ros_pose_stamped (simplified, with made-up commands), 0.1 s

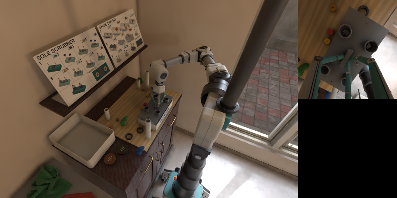R 384 -248 126, 5 0 -100, -100 3 -5, 9, tips 0 -18 199, 4 6 197, -4 6 197. Base. Camera 44 551 1019, 33 -64 -69, -89 -46 0
pose: {position: {x: 0.3840, y: -0.2480, z: 0.1259}, orientation: {x: -0.697, y: 0.716, z: -0.016, w: 0.016}}
gripper: {position: 0.0086}
thumb: {thumb_x: 0.0000, thumb_y: -0.0176, thumb_z: 0.1985}
index: {index_x: 0.0039, index_y: 0.0061, index_z: 0.1975}
middle: {middle_x: -0.0040, middle_y: 0.0061, middle_z: 0.1975}
base: {forward: 0.0000, left: 0.0000, turn_left: 0.000}

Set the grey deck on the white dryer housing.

pose: {position: {x: 0.3835, y: -0.2476, z: 0.1237}, orientation: {x: -0.697, y: 0.716, z: -0.024, w: 0.020}}
gripper: {position: 0.0105}
thumb: {thumb_x: 0.0000, thumb_y: 0.0015, thumb_z: 0.1921}
index: {index_x: -0.0146, index_y: -0.0081, index_z: 0.1877}
middle: {middle_x: 0.0146, middle_y: -0.0081, middle_z: 0.1876}
base: {forward: 0.0001, left: -0.0001, turn_left: 0.000}
